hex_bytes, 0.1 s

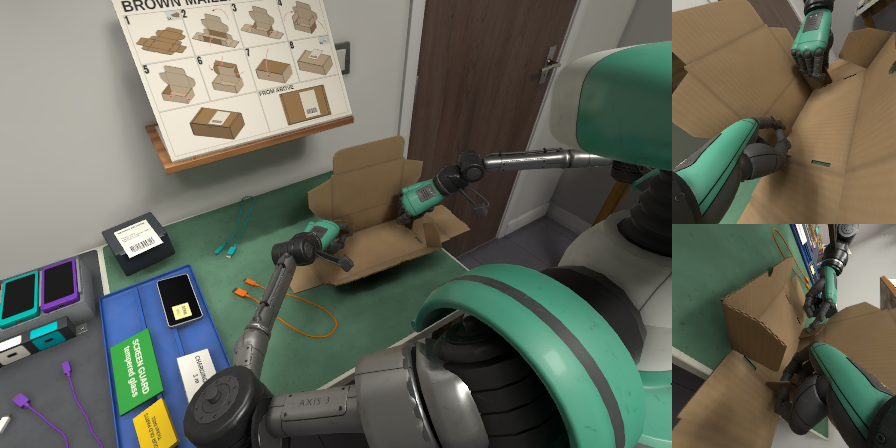R 178 628 764, -18 90 41, -92 0 -40, 0, tips 17 36 106, 20 50 108, 6 46 60, -10 43 56, -22 41 51. L -16 641 667, 14 93 35, -35 38 -86, 0, tips 33 -78 94, 30 -110 121, 6 -40 64, -10 -38 59, -22 -38 55. Base. Camera 1502, -1 64 77, 100 2 0

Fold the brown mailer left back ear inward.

800800800800800800FFF800800800800800800800800800800800800800800800800800800800800800FFF800800800800800800800800800800800800800800800800800800
